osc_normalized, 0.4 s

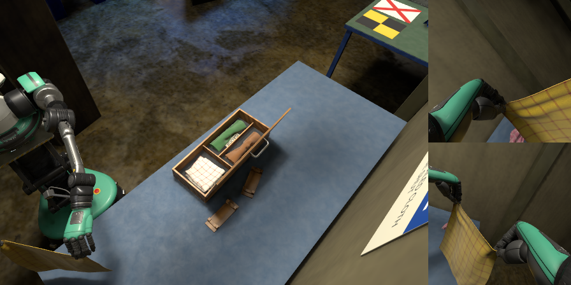R 595 -176 1169, 47 9 -88, 86 -30 42, 0, tips 10 44 124, 18 48 125, 2 54 128, -12 44 121, -28 49 109. L 799 -9 1171, 46 -34 -82, -65 50 -58, 0, tips 17 -44 125, 23 -53 126, 4 -48 126, -13 -47 122, -27 -49 109. Base. Camera 1217 135 2069, -40 41 -82, 70 72 2

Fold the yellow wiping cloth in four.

[0.000, 0.000, 0.000, 0.000, 0.000, 0.000, 1.00, 0.000, 0.000, 0.000, 0.000, 0.000, 0.000, 0.000, 0.000, 0.000, 0.000, 0.000, 0.000, 0.000, 0.000, 0.000, 0.000, 0.000, 0.000, 0.000, 0.000, 0.000, 1.00, 0.000, 0.000, 0.000, 0.000, 0.000, 0.000, 0.000, 0.000, 0.000, 0.000, 0.000, 0.000, 0.000, 0.000, 0.000, 0.021, 0.447, -0.144]
